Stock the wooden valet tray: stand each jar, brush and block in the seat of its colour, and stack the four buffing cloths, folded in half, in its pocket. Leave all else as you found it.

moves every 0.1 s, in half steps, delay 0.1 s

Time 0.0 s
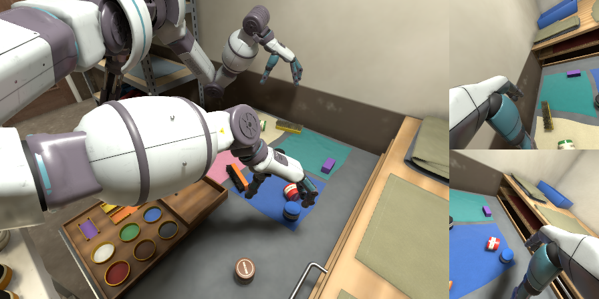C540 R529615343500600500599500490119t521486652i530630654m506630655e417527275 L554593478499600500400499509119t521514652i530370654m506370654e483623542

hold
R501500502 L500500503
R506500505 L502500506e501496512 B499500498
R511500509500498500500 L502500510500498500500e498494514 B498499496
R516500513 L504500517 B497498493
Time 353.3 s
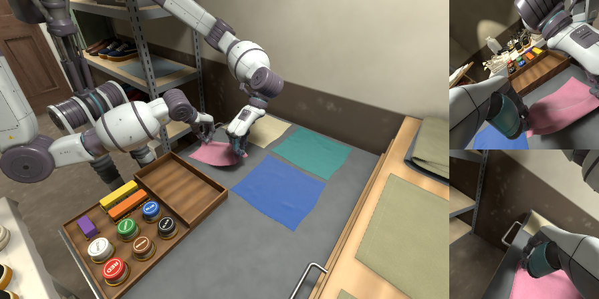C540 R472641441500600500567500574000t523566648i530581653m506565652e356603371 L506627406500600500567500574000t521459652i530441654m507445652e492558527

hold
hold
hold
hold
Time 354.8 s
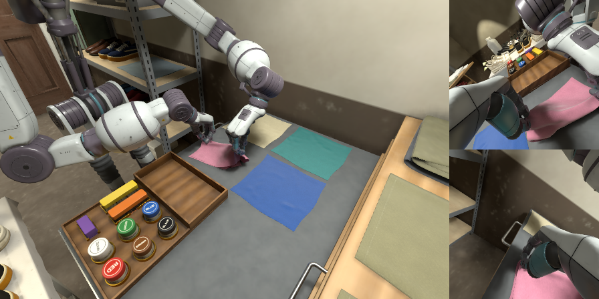C540 R472641441500600500567500574000t523566648i530581653m506565652e356603371 L506627406500600500567500574000t521459652i530441654m507445652e492558526

L497502500e463546492
Le456554487
Le454554483
Le453554479
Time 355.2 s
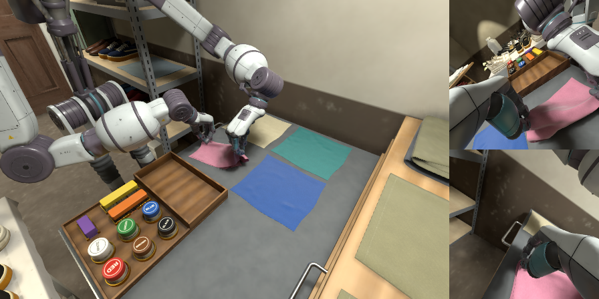C540 R472641441500600500567500574000t523566648i530581653m506565652e356603371 L506627406500600500567500574000t521459652i530441654m507445652e486565525

Le452552477
L498502501e463538479
Le480520489
hold
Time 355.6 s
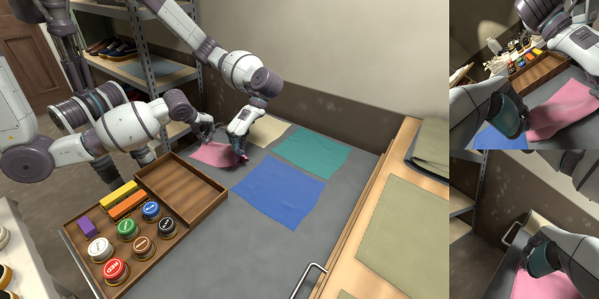C540 R472641441500600500567500574000t523566648i530581653m506565652e356603371 L506627406499600499567501574000t521459652i530441654m507445652e477575521

L500502500
hold
hold
hold
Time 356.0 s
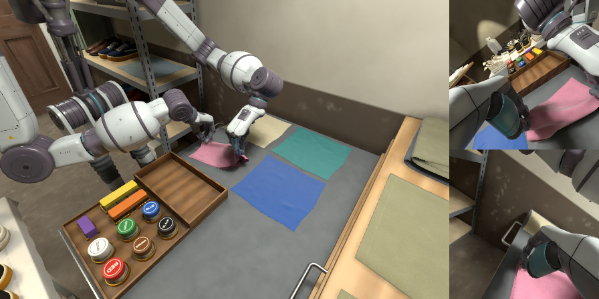C540 R472641441500600500567500574000t523566648i530581653m506565652e356603371 L506627406500600500567500574000t521459652i530441654m507445652e476576520

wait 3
R500496500 L500496500
R500490500501500502500 L500494500
R501478502 L501486502
R501468502501500502500 L501480502497500500500
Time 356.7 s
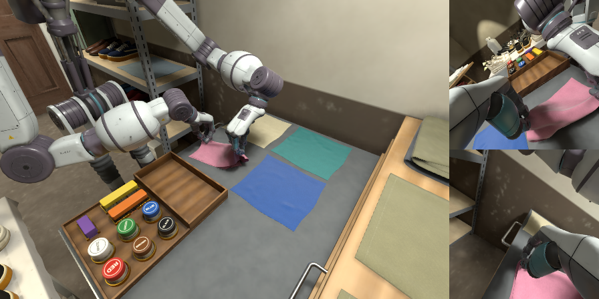C540 R472640441500600500567500574000t523566648i530581653m506565652e356603371 L506626406500600500567500574000t521459652i530441654m507445652e477576520

R501456502502500503500 L501472502496500498500
R498450501 L501468502
R501446502502500503500e527492479 L501462502498500497500
R501446502502500503500e534488462 L503458500498500497500
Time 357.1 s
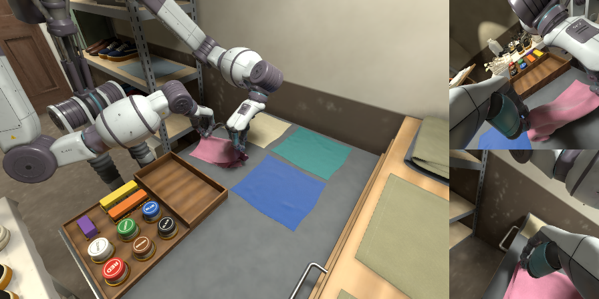C540 R472632441498600501567500574000t523566648i530581653m506565652e359603371 L507622406501600498567501574000t521459652i530441654m507445652e477575522

R503446500502500503500e538488466 L504460502498500497500
R501448504503500505500 L505462504
R505446507 L505458507497500500500
R507444507 L505456507
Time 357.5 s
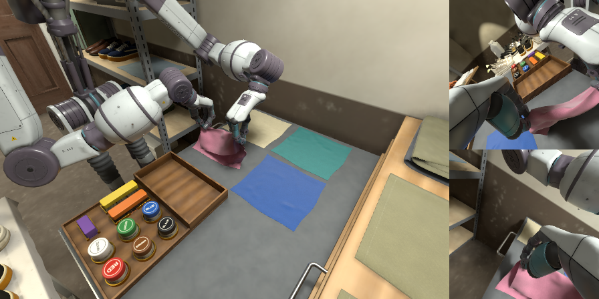C540 R472621442496600503567500574000t523566648i530581653m506565652e365601365 L507614407503600497567500574000t521459652i530441654m507445652e479573524

R509446509501500502500e539488485 L505458507499500498500
R509448509502500503500e548482467 L506460505499500498500
R509448506e548482474 L507460507499500498500
R507450507e540490494 L506464508
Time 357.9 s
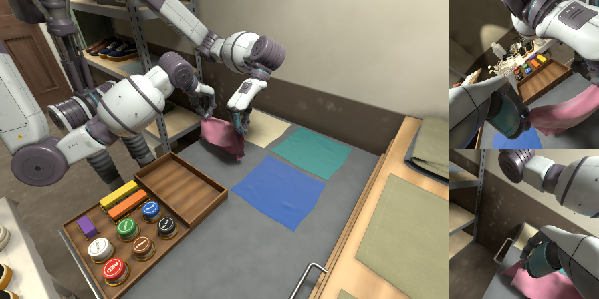C540 R474610443495600504567500574000t523566648i530581653m506565652e373599363 L508605408505600495567500574000t521459652i530441654m507445652e481570525

R508446511501500502500 L507460510499500498500
R508446511501500502500 L507460507
R507454510 L506470505
R506462505501500502500e534486486 L504478502
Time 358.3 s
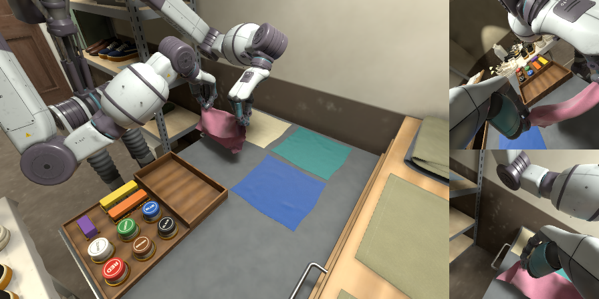C540 R475600445494600505567500574000t523566648i530581653m506565652e381597363 L510597410506600495567500574000t521459652i530441654m507445652e483567527

R504474502e532482473 L501486502500500500500
R506482501501500502500e527482469 L501490502
Re513490484
hold
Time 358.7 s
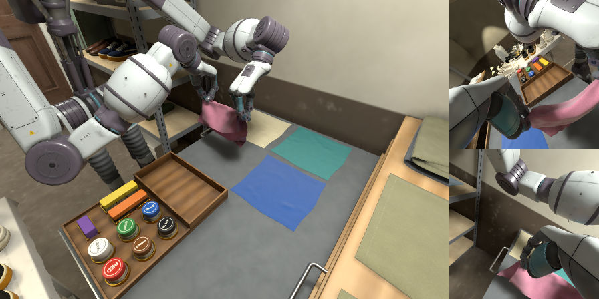C540 R476594446494600505567500574000t523566648i530581653m506565652e387594359 L510594410506600495567500574000t521459652i530441654m507445652e484566527

R498500501
hold
hold
hold
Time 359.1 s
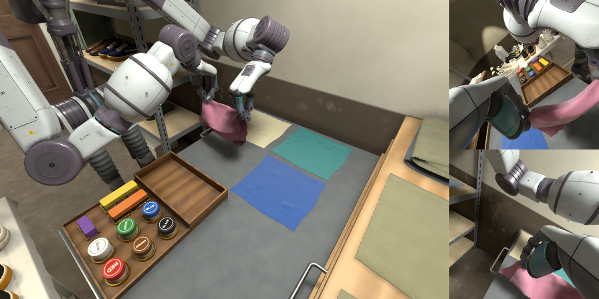C540 R476594446493600506567500574000t523566648i530581653m506565652e388593359 L510594410506600495567500574000t521459652i530441654m507445652e484566527

hold
hold
hold
hold
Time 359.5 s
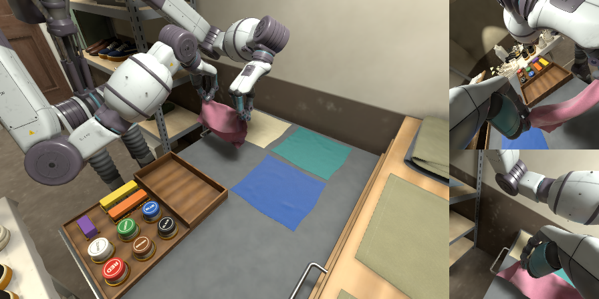C540 R476594446493600506567500574000t523566648i530581653m506565652e388593359 L510594410506600495567500574000t521459652i530441654m507445652e484566527

hold
hold
hold
hold
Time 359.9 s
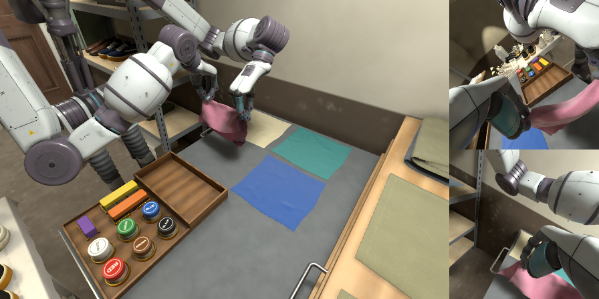C540 R476594446493600506567500574000t523566648i530581653m506565652e388593359 L510594410506600495567500574000t521459652i530441654m507445652e484566527

hold
hold
hold
hold
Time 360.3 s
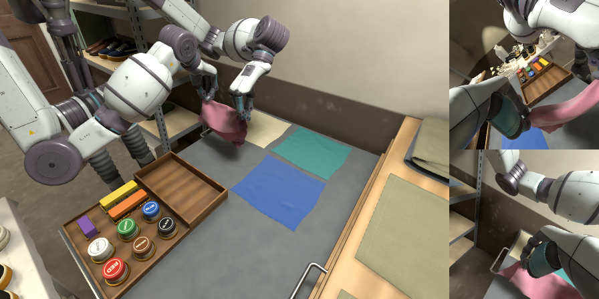C540 R476594446493600506567500574000t523566648i530581653m506565652e388593359 L510594410506600495567500574000t521459652i530441654m507445652e484566527

hold
hold
hold
hold
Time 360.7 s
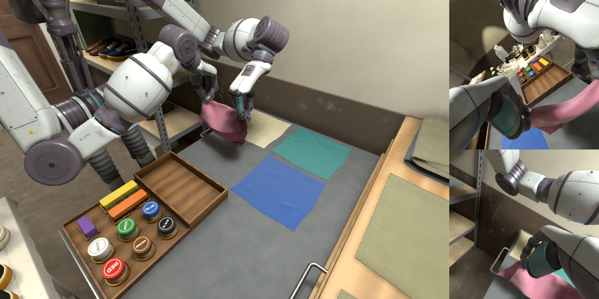C540 R476594446493600506567500574000t523566648i530581653m506565652e388593359 L510594410506600495567500574000t521459652i530441654m507445652e484566527

hold
hold
hold
hold
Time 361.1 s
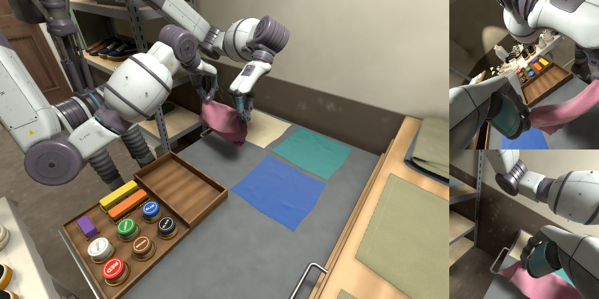C540 R476594446493600506567500574000t523566648i530581653m506565652e388593359 L510594410506600495567500574000t521459652i530441654m507445652e484566527

hold
hold
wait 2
R498502497 L498502497499500498500
R494504492 L494504495
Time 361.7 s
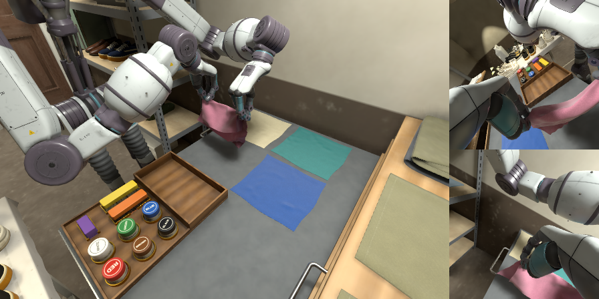C540 R476594446493600506567500574000t523566648i530581653m506565652e388593359 L510594410506600495567500574000t521459652i530441654m507445652e484566527

R487510485 L488510489
R481514479 L483516483
R473520472 L478522476
R470522467 L473526472
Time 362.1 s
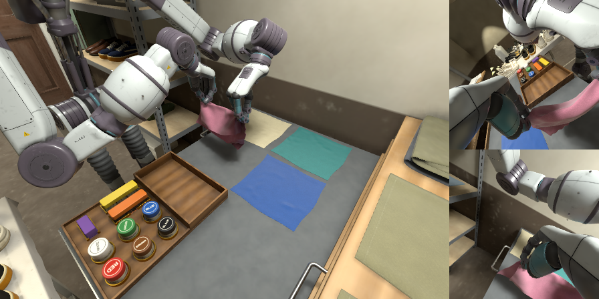C540 R474595444493600506567500574000t523566648i530581653m506565652e384594356 L508595408506600494567500574000t521459652i530441654m507445652e483567526

R469524466 L472526471
R469524466 L472528471
R468524469 L472526471
R470522467 L472528471
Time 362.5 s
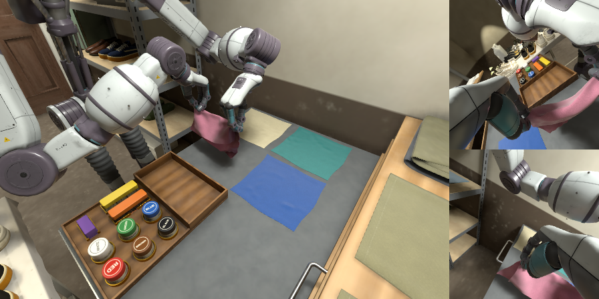C540 R468600437493600506567500574000t523566648i530581653m506565652e375594350 L503601402506600494567500574000t521459652i530441654m507445652e481571523

R469524466 L474528474
R469526466 L476532476
R472530471 L481538484
R477536477 L489544491
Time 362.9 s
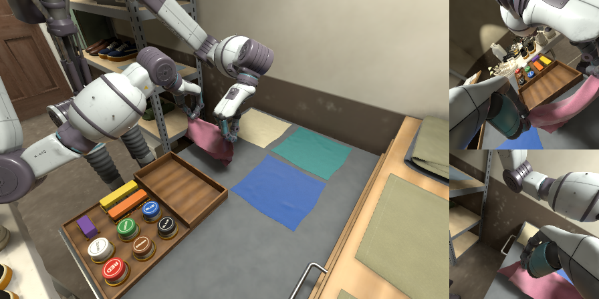C540 R461605430493600506567500574000t523566648i530581653m506565652e365593345 L498606397506600494567500574000t521459652i530441654m507445652e479574519

R486544488 L501548502
R498548497 L509544509
R507548507499500498500 L517540517501500502500
R516544516 L520536522
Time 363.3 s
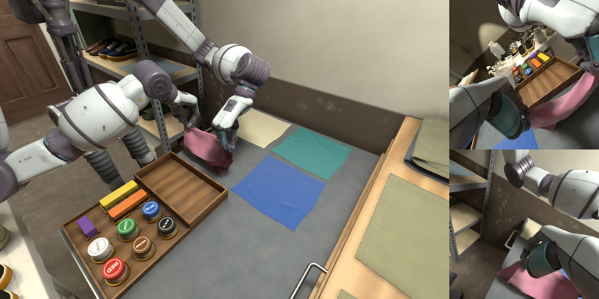C540 R458613427493600506567500574000t523566648i530581653m506565652e357593342 L497615397506600494567500574000t521459652i530441654m507445652e476576519

R520540525 L523534526501500502500
R524534527499500498500 L524534527501500502500
R526532531498500497500 L527532528
R528532529 L527530528
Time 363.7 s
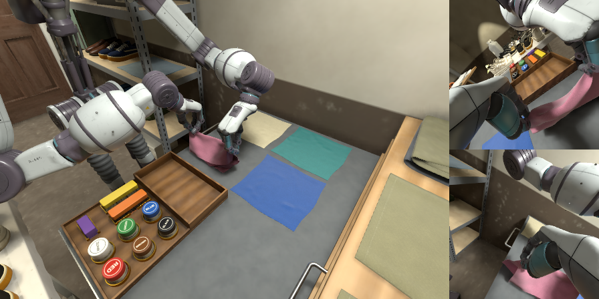C540 R462621431494600505567500574000t523566648i530581653m506565652e359594346 L501623401505600495567501574000t521459652i530441654m507445652e475576522

R526532531 L525530529503500500500
R528530529499500498500 L525530529
R526530531498500497500e515514536 L527530528501500502500
R526530531 L527530528502500503500
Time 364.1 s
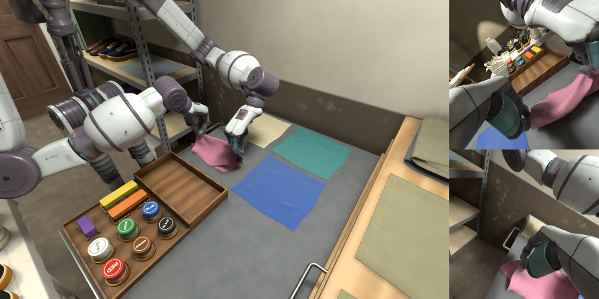C540 R468628437495600504567501574000t523566648i530581653m506565652e363596352 L507629407504600496567500574000t521459652i530441654m507445652e475575524

R525532532498500497500 L525530529
R528530529497500495500 L528528529504498502500
R528532529 L527530528
R525532529498500497500 L526530526504500502500
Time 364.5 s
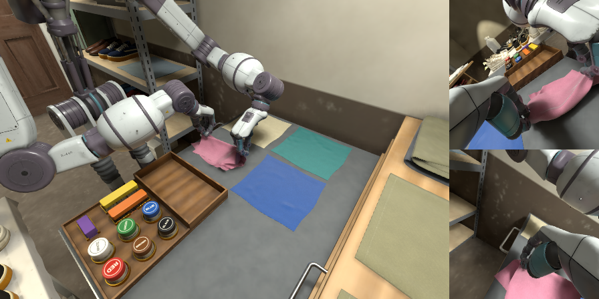C540 R473634443497600502567501574000t523566648i530581653m506565652e367599359 L512635413502600497567501574000t521459652i530441654m507445652e475575525

R523530526498500497500 L520528522
R518526522498500494500 L517524517502500503500
R512520514 L511518512
R506512508 L507512507
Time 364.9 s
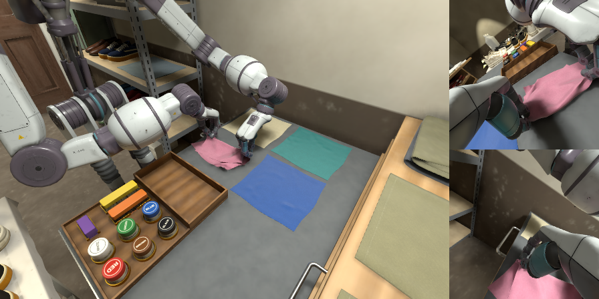C540 R478640449499600500567500574000t523566648i530581653m506565652e370600364 L516640417500600499567501574000t521459652i530441654m507445652e476575525

R502504503
L501502502502500499500
R500502500 L500500500
hold
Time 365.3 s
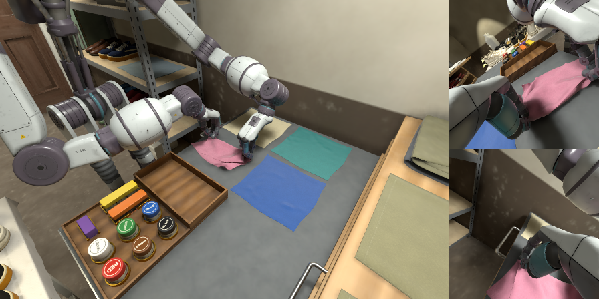C540 R479642450500600501567500574000t523566648i530581653m506565652e370600365 L517642418500600500567500574000t521459652i530441654m507445652e476575525

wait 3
Lt502486496i499508497m500498501
Lt501494498i499496500m499488502
Lt501504500i500484502m499477503
Lt500509501i500483500m499475502
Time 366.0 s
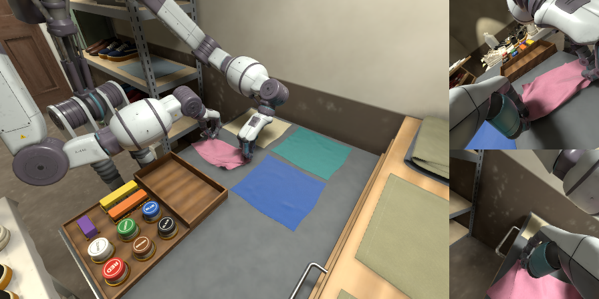C540 R479642450500600501567500574000t523566648i530581653m506565652e370600365 L517642418500600500567500574000t521457652i530438654m506438653e476575525

Lt500511502i500480500m500483501
hold
Lt500502500i500493500
hold
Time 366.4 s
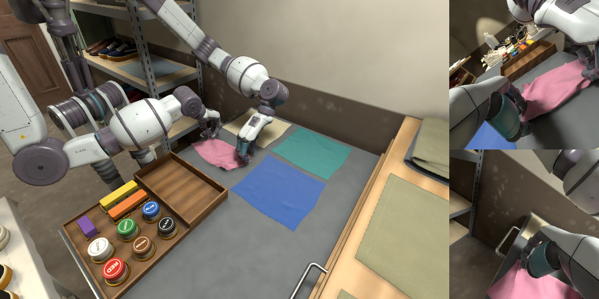C540 R479642450500600501567500574000t523566648i530581653m506565652e370600365 L517642418500600500567500574030t521467653i530417654m506417654e476575525

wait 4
L500498500
L500494500
L499488498
L499480498
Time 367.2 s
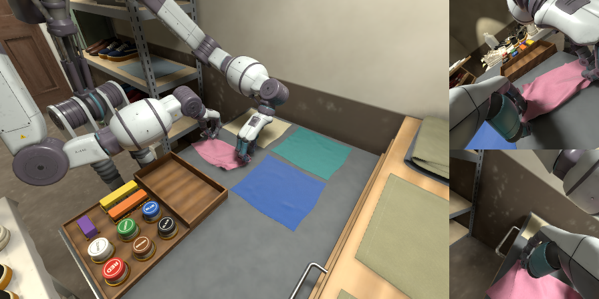C540 R479642450500600501567500574000t523566648i530581653m506565652e370600365 L517641418500600500567500574030t521467653i530417654m506417654e476574525

L496472498
L496466498
L491466494
L485470489
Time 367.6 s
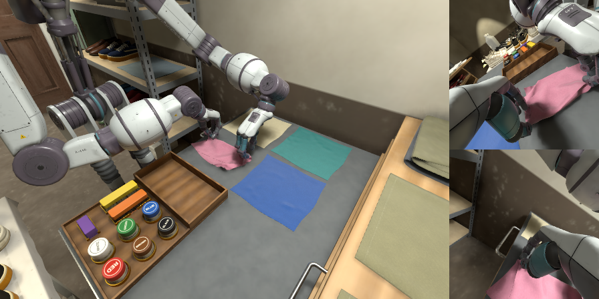C540 R479642450500600501567500574000t523566648i530581653m506565652e370600365 L516636418500600500567500574030t521467653i530417654m506417654e477573526

L477478484
L472486481
L468492479
L468494479498498501500
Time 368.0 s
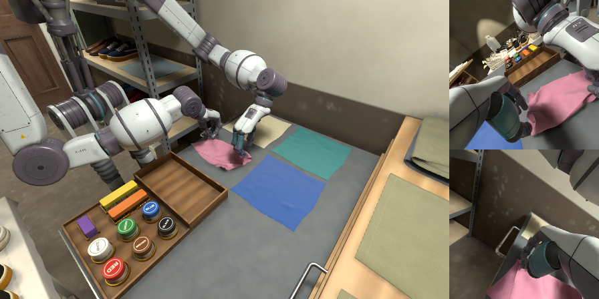C540 R479642450500600501567500574000t523566648i530581653m506565652e370600365 L512631415500600500567500574030t521467653i530417654m506417654e477573527

L468494479
L468494479
L465496478e488514489
L466500480
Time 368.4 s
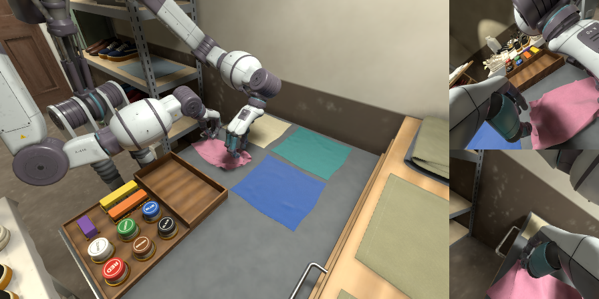C540 R479642450500600501567500574000t523566648i530581653m506565652e370600365 L506630411500600500566500575030t521467653i530417654m506417654e475575526

L468504479500498500500
L471508479
L471510479500498500500
L474514484
